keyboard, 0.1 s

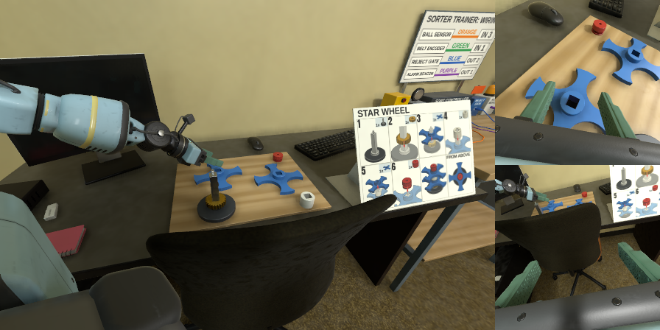R 267 153 -7, -26 44 86, 95 -1 30, 110. L -113 341 583, 64 60 48, 59 2 -80, 62. Base. Head 44 32. Camera 429, 0 53 85, 100 0 0

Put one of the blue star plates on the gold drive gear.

L> d2 f6 w1
